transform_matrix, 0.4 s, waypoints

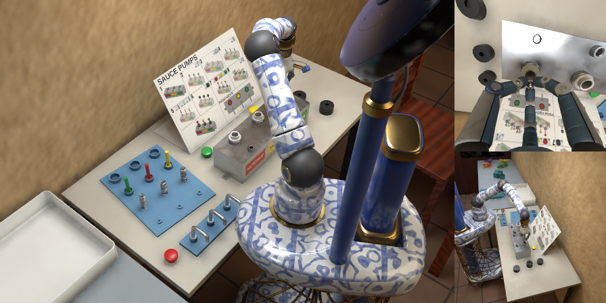R 161 -530 969, 0 0 -100, 76 65 0, 10, tips 0 -13 146, 11 8 147, -11 6 147. Base. Camera 90 937 2153, 13 -68 -72, -99 -17 -1
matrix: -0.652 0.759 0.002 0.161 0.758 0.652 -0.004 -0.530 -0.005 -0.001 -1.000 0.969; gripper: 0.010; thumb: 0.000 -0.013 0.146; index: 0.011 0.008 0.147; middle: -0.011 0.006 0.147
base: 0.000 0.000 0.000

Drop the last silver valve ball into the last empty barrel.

matrix: -0.652 0.759 0.002 0.161 0.759 0.652 -0.004 -0.531 -0.004 -0.001 -1.000 0.947; gripper: 0.000; thumb: -0.001 -0.008 0.144; index: 0.004 0.003 0.143; middle: -0.006 0.004 0.144
